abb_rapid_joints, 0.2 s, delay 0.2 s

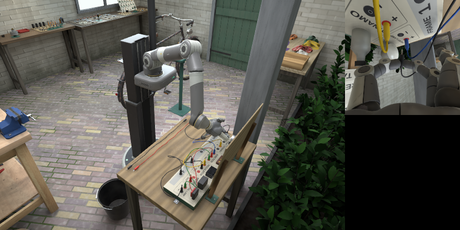R joints 14 59 -18 96 65 78 108, 678 -79 109, 44 66 -61, -77 62 12, 4, tips 0 -17 158, 30 94 176, 0 11 160, -30 95 176. Torso joints 889. Base. Camera 973 -1177 1039, -43 68 -59, 84 54 1
MoveAbsJ [13.8,59.2,-18.1,95.6,65.3,78.0,108.2], vmax, fine, tool0;
g_MoveTo 4.4;
Set_thumb [0.0,-16.6,158.3];
Set_index [30.3,94.5,176.1];
Set_middle [0.0,11.1,160.4];
Set_ring [-30.3,94.5,176.0];
Set_torso [889.2];
Set_base [0.0,0.0,0.0];

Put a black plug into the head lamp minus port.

MoveAbsJ [14.9,63.0,-16.8,94.1,67.8,77.5,105.7], vmax, fine, tool0;
g_MoveTo 0.0;
Set_thumb [0.0,-9.1,154.3];
Set_index [30.3,94.0,176.5];
Set_middle [0.0,-0.9,153.9];
Set_ring [-30.3,94.4,175.9];
Set_base [0.2,0.0,0.0];
